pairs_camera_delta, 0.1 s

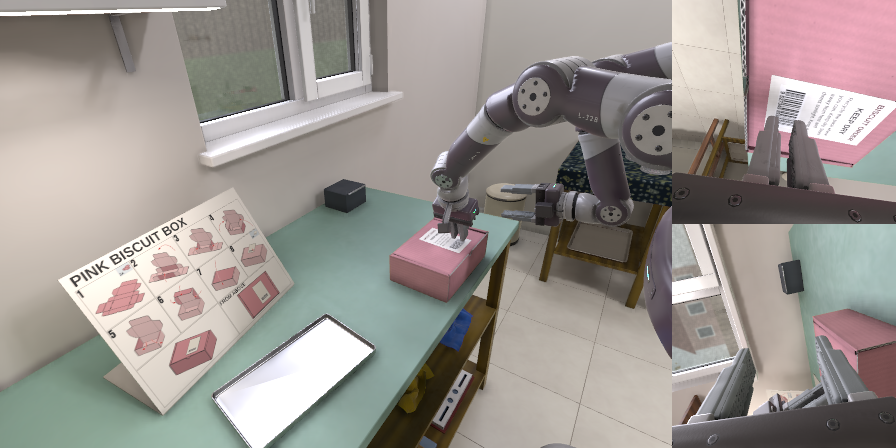R 448 -58 952, -73 -12 67, 20 91 37, 60. L 319 24 940, 34 63 70, -76 -26 60, 13. Base. Camera 600, -8 -88 -47

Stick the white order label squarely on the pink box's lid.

R: position x=-1 y=+0 z=+2 rotation rx=-0.1 ry=+0.1 rz=-0.1 | L: position x=+0 y=+16 z=+9 rotation rx=-0.3 ry=+0.3 rz=-0.2 | base forward=+0 left=+0 turn_left=+0.0
